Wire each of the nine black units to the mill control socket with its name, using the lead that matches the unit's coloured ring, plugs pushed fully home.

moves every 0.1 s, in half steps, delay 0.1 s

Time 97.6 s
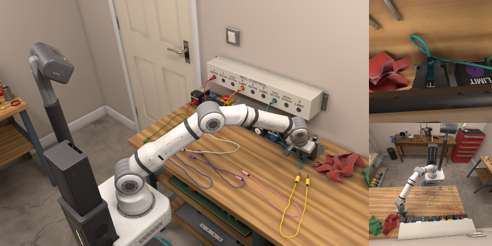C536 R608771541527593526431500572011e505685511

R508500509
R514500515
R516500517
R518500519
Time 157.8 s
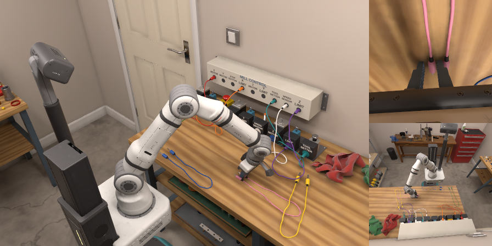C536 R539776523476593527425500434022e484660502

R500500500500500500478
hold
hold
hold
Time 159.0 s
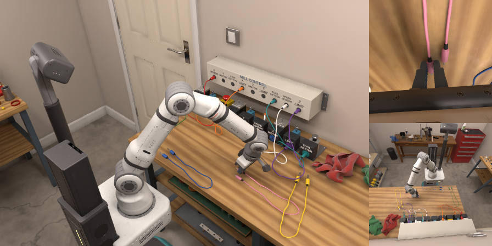C536 R535772527476593527425500434011e480657503

R436452572
R433460577
R434472582
R434482584
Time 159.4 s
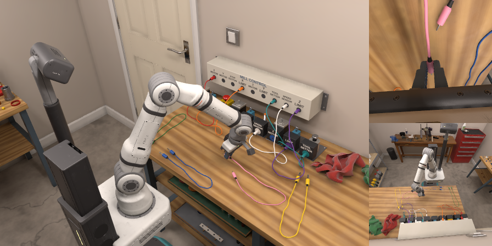C536 R522762543476593527425500434011e467650508

R434486584501500501500
R433486586
R433488586
R433488586
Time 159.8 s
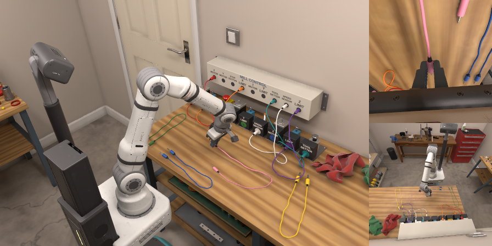C536 R507759562476593527425500434011e457646513

R434488584
R434484584
R437476582
R444464575
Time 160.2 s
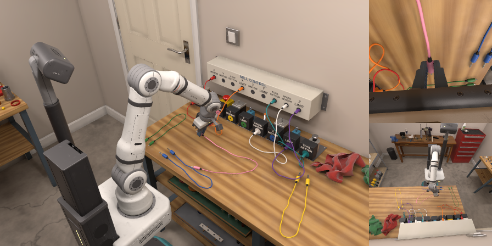C536 R493756580476593527425500434011e450645518

R469438557501510501500
R497418541501524501500
R517428542500540500500
R528450553500554500500
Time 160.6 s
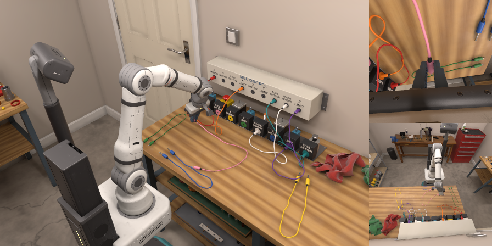C536 R488743592479593531418500443011e443643517

R532464560500560500500
R531464559500562500500
R531464559500562500500
R531466559500562500500
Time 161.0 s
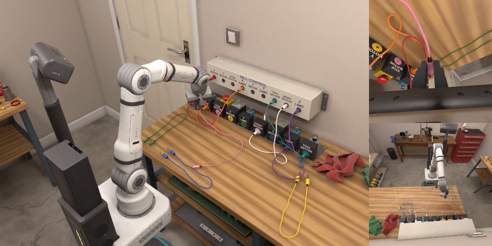C536 R495734604494593536401500484011e441643519

R532466557501564499500
R532466555501564499500
R531470553501562499500
R531478556500562500500
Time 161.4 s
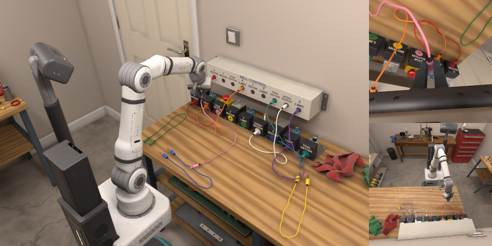C536 R502727617511593536404500530011e442644523

R531492556500564500500
R530512552501560499500
R520552536501544499500
R511588517501524499500
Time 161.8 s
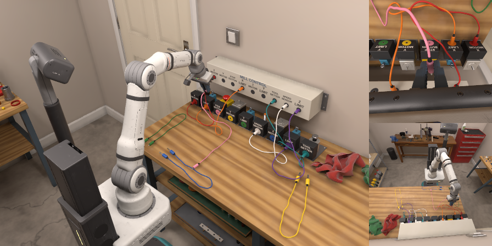C536 R508728628526592528426500567011e445648534

R505606506500510500500
R501608501
R500608500
R501606501
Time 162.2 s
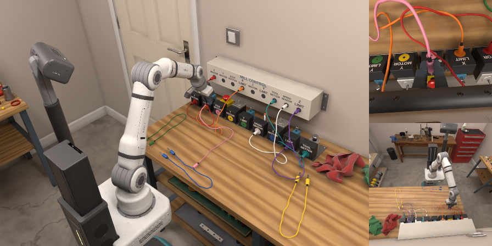C536 R509750630528593526431500572011e449653542

R507592504
R512576510
R519552518
R522530520
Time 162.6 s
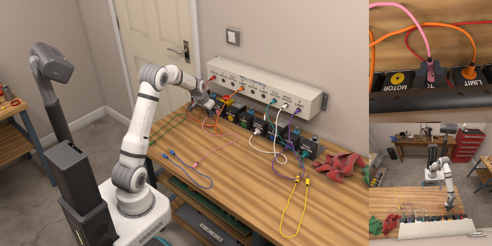C536 R511769631527593526431500572011e454660550

R515512513
R504502504
hold
hold
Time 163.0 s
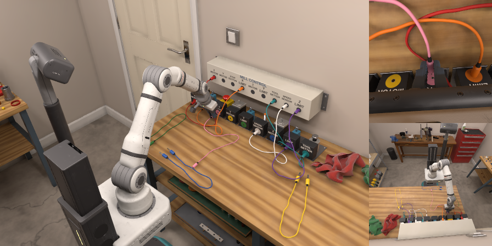C536 R513772634527593526431500572011e457664553

R503498506501500499500
R507498510503500500500
R510498513
R510500510
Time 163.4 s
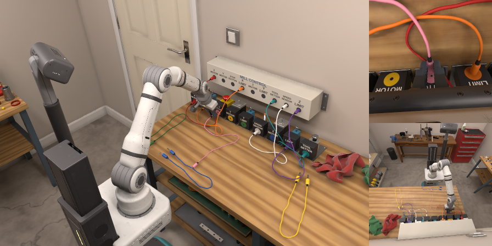C536 R514771635528592527431500572011e457664554

R508500509
R508500509
R507498507
hold
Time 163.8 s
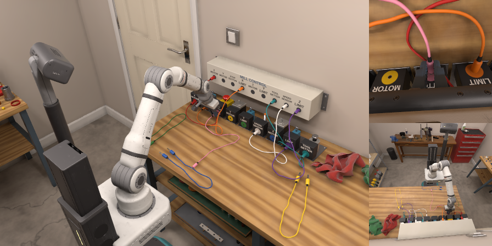C536 R516771636527593527431499572011e458665555

hold
hold
R508500509
R515500516
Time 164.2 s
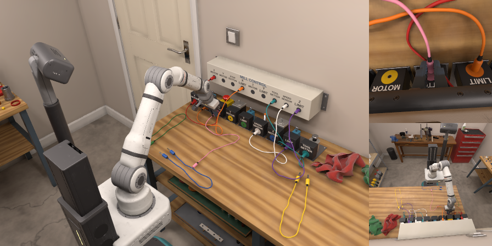C536 R516771637527593527431499572011e458666555

R518500519
R521502522
R518502519
hold
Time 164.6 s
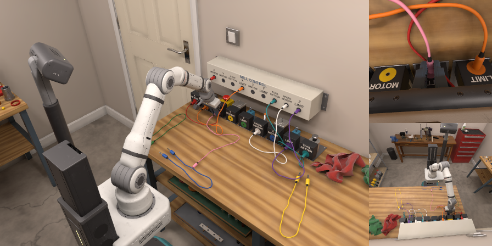C536 R517771638526593525431500572011e459668557

hold
R511502512
R505500506
R501500501
R497500497
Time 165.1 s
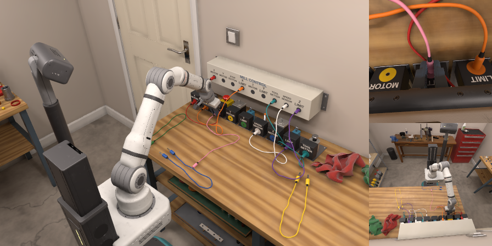C536 R517771638526593526431500572011e459667556

hold
hold
R497498497500500500519
hold
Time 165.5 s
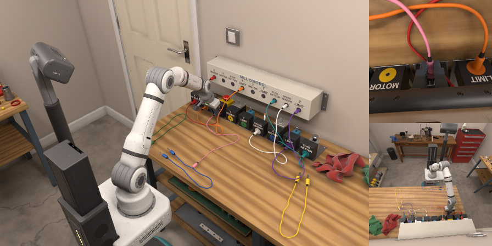C536 R517771638527592527431499572011e459667556

hold
hold
hold
hold
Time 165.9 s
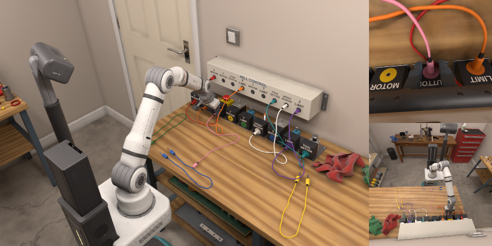C536 R517771638527592527431499572030e459666555

hold
hold
R488480490
R478456480
R477426478
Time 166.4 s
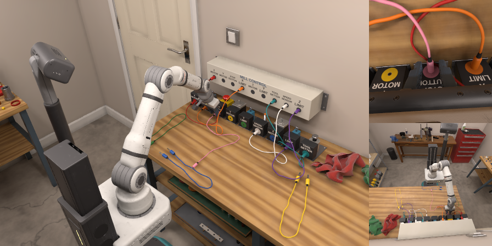C536 R515769636527592527431499572030e458665555

R482408481
R490394490
R496386496
R497386494499504501500
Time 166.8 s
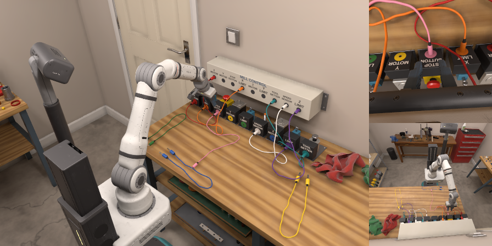C536 R512748633528592527431499572030e452656546

R496390484499514501500
R491408464499532501500
R489434445499550501500
R486466433499562501500
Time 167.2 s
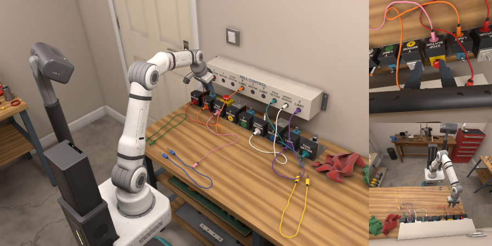C536 R511727628531593522444499583030e447651538

R486492430499566501500
R484508430499566501500
R484514430497564503500
R482518429498564504500
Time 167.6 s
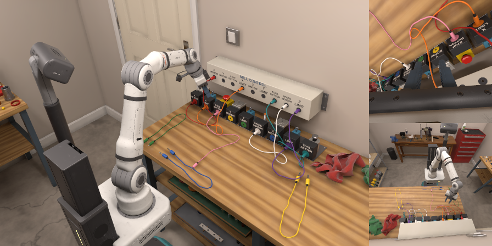C536 R508725613536593505488499599030e442647532

R482524429500566503500
R481528430500566503500
R479532432500566503500
R479534432500566503500
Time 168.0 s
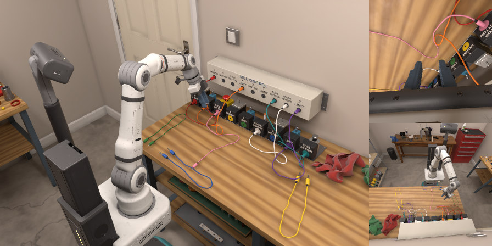C536 R504731598532594489535499593030e440645529

R479536432501564501500
R479536432501564501500
R478536433501566501500
R478536433501566501500
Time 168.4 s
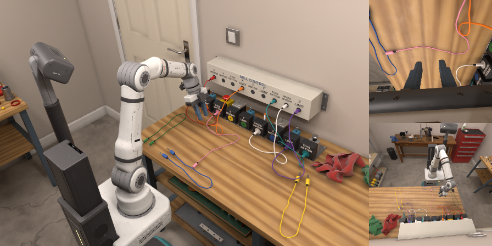C536 R499739583522595476575499566030e440644526

R476536434501564501500
R478536436501564501500
R478538436501564501500
R478540436501564501500
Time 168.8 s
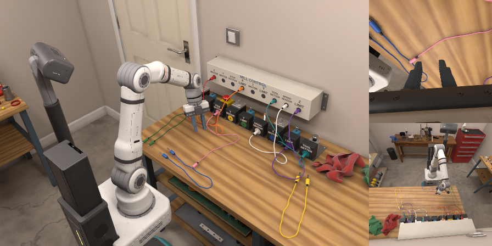C536 R494747569508595471597499524030e441644523

R476542437503564500500
R478544439503564500500
R479546437501564499500
R479546440501562499500
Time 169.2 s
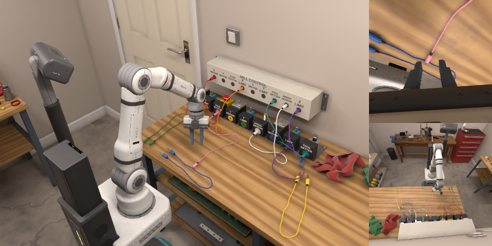C536 R490756555493596472597500476030e442643519

R480542447501558499500
R486536461501542499500
R492530477500526500500
R496518490500512500500
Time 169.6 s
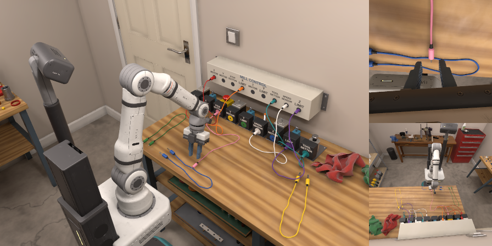C536 R486765545485596478582499442030e444643516

hold
hold
hold
R501514499507500496500
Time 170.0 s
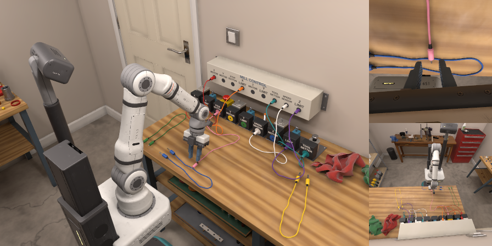C536 R486766544484596478580499440030e445643516

R500528497513502490500
R500534497512504492500
R501534499507502493500
R501532499504500496500
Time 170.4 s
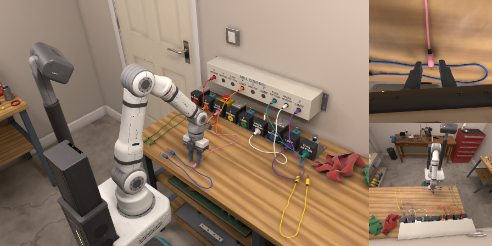C536 R486772544488598485579500438030e445643515

R499526499
R499514501
hold
hold
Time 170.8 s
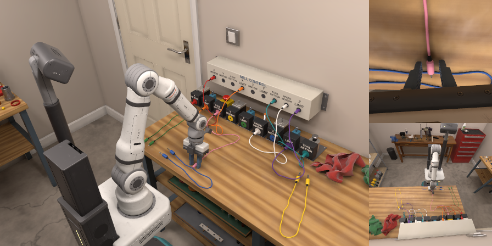C536 R486777544490599486579500438030e448644517

R500500500500500500470
R500500500
hold
hold
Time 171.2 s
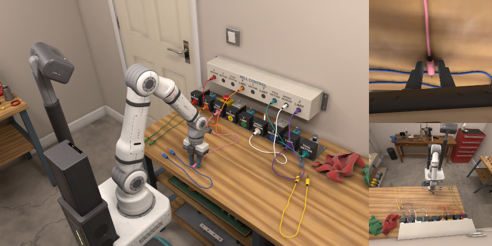C536 R486777544490599486579500438022e448644518

hold
hold
hold
hold
R500476500
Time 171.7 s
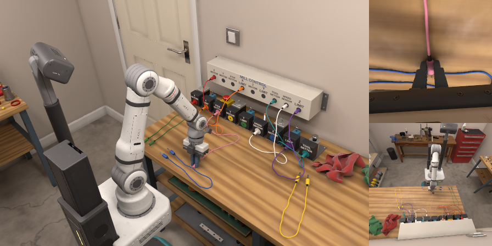C536 R486777544490599486579500438011e448644517

R501452501
R503432506500494500500
R509426516500484500500
R519432534500464500500
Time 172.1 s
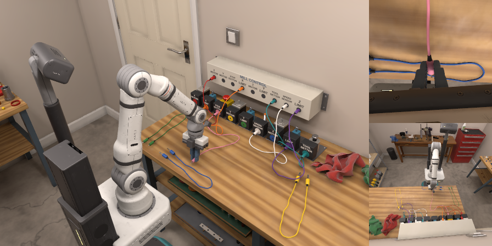C536 R486766545490599486581500441011e442642513

R527444549500448500500
R531450559499442501500
R531450559499442501500
R531452559501442501500
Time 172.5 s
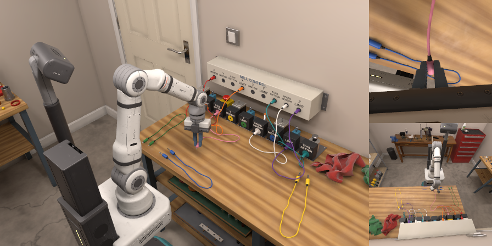C536 R492753556496598483597500475011e439641513

R531454559501440501500
R532456560500440500500
R532456560501442499500
R531458559501442499500
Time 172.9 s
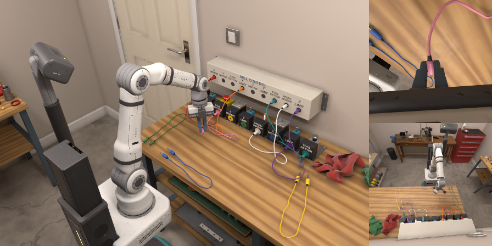C536 R499744569503598482598500519011e441642517

R531460559500440500500
R532462560500440500500
R531464562500440500500
R529468560500442500500
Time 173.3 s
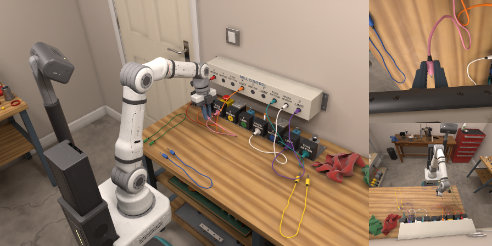C536 R506735582511598486581500559011e443644522

R531470562501442501500
R531474562501440501500
R531476562500440500500
R531480562501440499500
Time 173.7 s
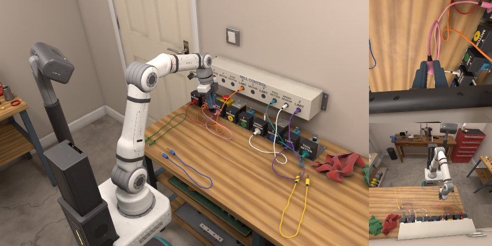C536 R512729595515598491548500588011e447647528

R531482562501440499500
R529484560500440500500
R529486563500442500500
R529490563500442500500
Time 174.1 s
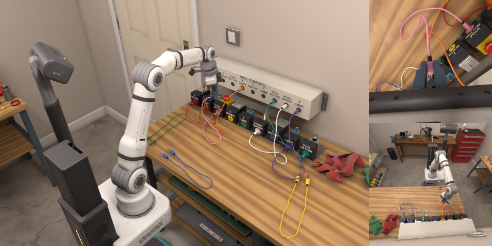C536 R519725608518598498505501600011e451651535

R528492562503440500500
R527494563503440500500
R528494562501440499500
R528496562500440500500
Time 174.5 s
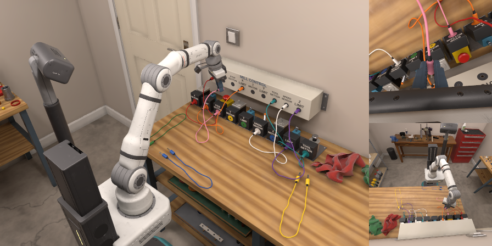C536 R525723622516598507462500593011e457657543

R527502560500444500500
R525524550500460500500
R523544536501476499500
R523540528
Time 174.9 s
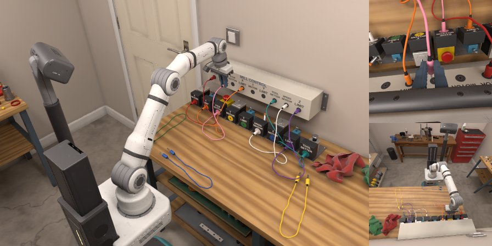C536 R530727633513598511433501574011e465667552

R523524522
R515512513
hold
hold
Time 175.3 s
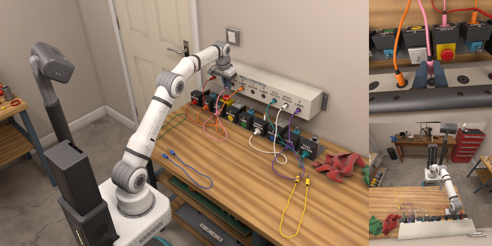C536 R534732637513598512431500572011e469673557

hold
hold
R504500504
R507500510499500501500
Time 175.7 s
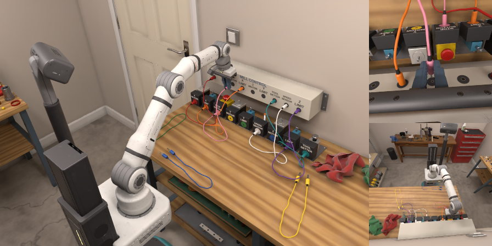C536 R534732637513598512431500572011e468673557

R511500512
R510498510
R508498509
R508500509
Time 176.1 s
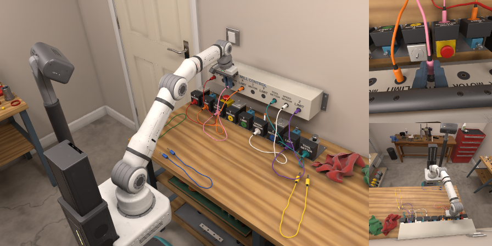C536 R536731640513598512431500572011e471678559

hold
R504500504
hold
hold
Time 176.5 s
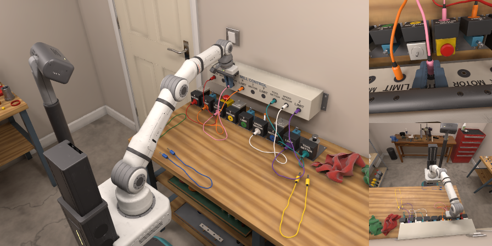C536 R537731640513599511431500572011e472680561

R507500507
R512500513
R516502517
R519502520
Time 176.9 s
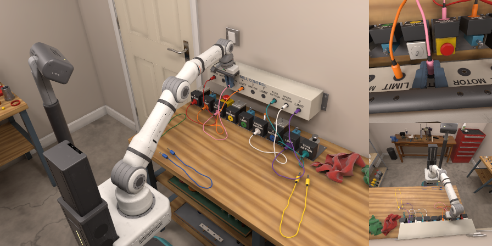C536 R538731641512599511431501573011e473683562

R514502515
hold
hold
R510502510
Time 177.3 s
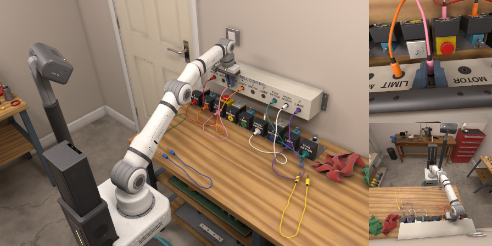C536 R539731642511599510431501573011e475688564

R505500506
R501500501
R497500497
R494500497
